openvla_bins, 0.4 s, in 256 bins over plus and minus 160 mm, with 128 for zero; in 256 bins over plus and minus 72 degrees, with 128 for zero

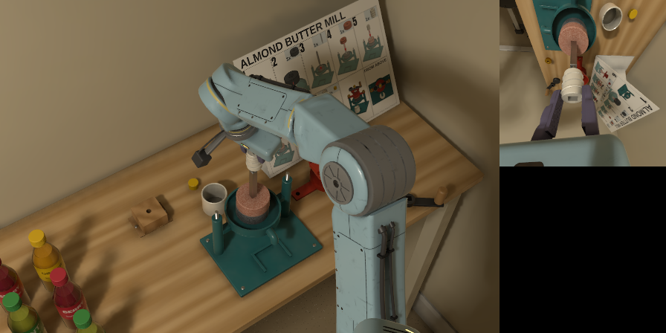R -4 -35 1261, 15 44 89, -79 -49 38, 28. Base. Camera 2062, 1 -62 -79

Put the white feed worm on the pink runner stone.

128 133 135 128 128 128 0 128 128 128
